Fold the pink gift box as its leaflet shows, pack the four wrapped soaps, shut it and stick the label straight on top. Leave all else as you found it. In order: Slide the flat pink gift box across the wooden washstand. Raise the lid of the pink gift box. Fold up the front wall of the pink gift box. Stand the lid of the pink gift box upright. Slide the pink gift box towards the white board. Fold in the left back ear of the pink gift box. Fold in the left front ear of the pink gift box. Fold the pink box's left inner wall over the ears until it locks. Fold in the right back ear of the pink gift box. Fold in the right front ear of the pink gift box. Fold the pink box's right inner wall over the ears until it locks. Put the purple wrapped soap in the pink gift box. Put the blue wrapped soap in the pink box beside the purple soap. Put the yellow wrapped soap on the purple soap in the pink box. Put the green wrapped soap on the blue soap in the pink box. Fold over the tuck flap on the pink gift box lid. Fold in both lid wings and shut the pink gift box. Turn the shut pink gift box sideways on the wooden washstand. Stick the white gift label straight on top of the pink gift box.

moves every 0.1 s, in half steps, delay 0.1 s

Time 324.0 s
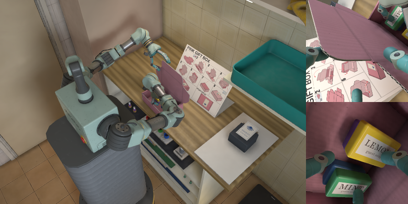C549 R501834545528594520576465555076t500455647i539525646m461525646e514784469 L507790579559554440421551468087t500551646i545474646m456475647e414777580

Ri500497500m499496501 L500498498
Rt500499500
Rm499495501
Ri500496501
Rm499494502 L500498500
hold
Rt500499501i500496501
Ri500495501m499493501
hold
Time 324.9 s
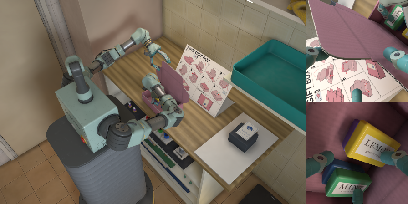C549 R501834545529593521576464555076t500454647i539524647m461525647e514783469 L507790579559554440421551468087t500551646i545474646m456475647e414777580

Ri500495500
Rm499493500 L500498496500504496500t500497500i497502500m503502500
Rm500492500 L500496496505510488500t500493500i492505500m508505500
Rt500500499i501496500 L503494494508514481500t500497500i497502500m503502500
L503492494510516477500t500502500i501500500m498499500
L501490492512520475500i503498500
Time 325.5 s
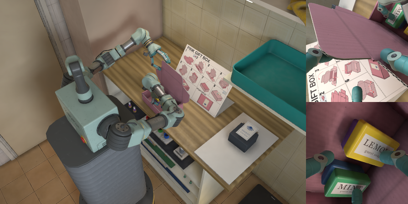C549 R501834545530593521576464554075t500455647i539523647m460523647e514784469 L508789579560551438423558473076t500547646i540477646m460477647e415777579

R493516493497500506500 L499490490515524473500m497498500
R493516493497498506500 L499488486519526472500t500500501m500499500
L498490484523526474500t500499500
R493516493497498506500m501493500 L498490482526524476500t500496500i497503500m504502500
R493516491497498506500 L496492480530524477500t500491499i491507499m510506499
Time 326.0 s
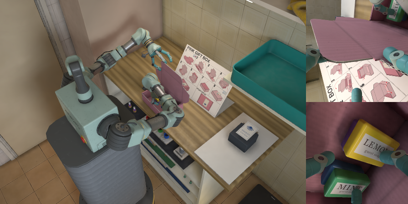C549 R501834545530593521575464555075t500455646i539522646m459523647e514784469 L508788577558548435431572492083t500551647i541474646m457475647e417779578

R493514491497496506500t500498500m502493500 L498494478534524479500t500483497i483512496m518511496
Rm503493500 L498496478538524482500t500479496i481515495m521512494
L498498478542524486500t500484498i490512498m510506498
L498504478543524490500t500491499i499508500m500500501
L498508480543520496500t500497500i502502501m495497502
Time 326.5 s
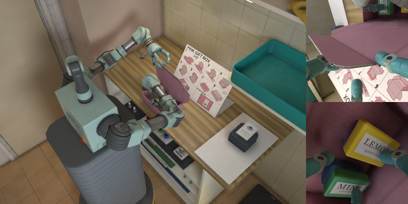C549 R501834545529593522574464557076t500454646i540522646m460522646e514784469 L506786574554557437444579524047t500538645i524480643m477487643e418778578

Rm503494501 L500508482536516499500t500502500i507499502m491495502
L502506484530512501500t500507501i513496503m488493502
Rt500499501 L501506486526512502500t500508502i514495503m488493502
Rm503494501 L501506486526510504500i514496503m493496502
R496516496498502504500i500497500 L501510488526510504500t500507502i515497503m497498501
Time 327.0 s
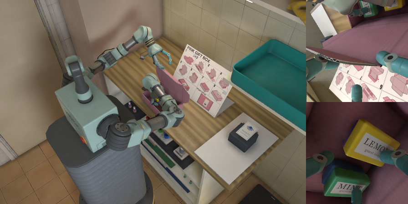C549 R501834545529593521574464557076t500454647i540522647m460523647e514784469 L505787571547570446448571547063t500540646i527476645m463479646e419776578

Rm504494500 L501512490526510506500t500507501i515498502
L501514490526510506500t500507501i517499502
Ri499498501 L501514492527508509500i517500502
R498516496499504506500t500501499 L499514492527508509500t500507501i517501502e517494494
L499514494527506511500t500507501i515503501
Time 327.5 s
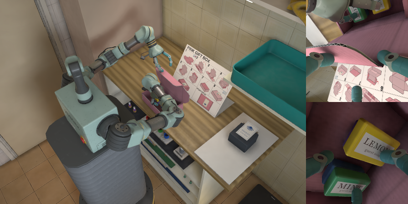C549 R501834545529593521574464556076t500453647i540522646m461522647e514784469 L505788569540580457448559561071t500542646i535473646m462478647e421773579

Ri498498501 L499516494527506513500t500508501i513504500
L498516496527504513500t500508501i512506500
R496516498498502504500 L498514498527502515500i509506500
Rm502494501 L500512500525500514500t500502500i505503500m502501500
Ri498498500m501495501 L500512500525498514500t500492498i488505499m510506498
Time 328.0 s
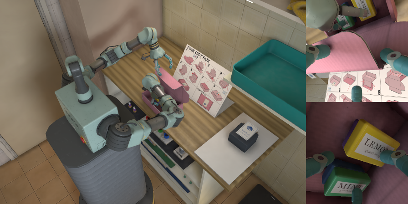C549 R501834545529593522575464555075t500455646i540523647m462522646e514784469 L505791568531590471445543572080t500547647i548476647m462478647e424770578

L498508500527496517500t500482496i476511496m520512494
L498504498532494519500t500475493i466517491m528516489
R496516496497504506500 L498498496534492523500t500506501i498501500m491495501
L501494494536492524500t500513502i508496503m482490505
Rm500495501 L503492494536494526500t500514502i515493504m478487505
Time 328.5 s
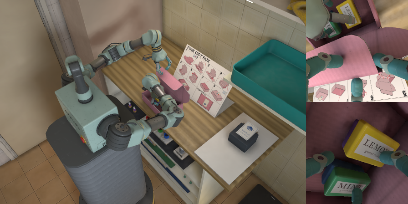C549 R501834545529593521575464555074t500455646i539523647m462522646e514784469 L504792569519598490439520576049t500537646i528484644m476486644e428763578

Ri500497500 L505496494534500523500t500509501i514491503m488493502
L508498497532504525500t500503500i512492501m494497500
Rm499495501 L510500497530508523500i509493501m498499500
L514504499524516522500t500503500i509493500m496498500
Rm498495501 L520510500514528517500i506494500e541488470
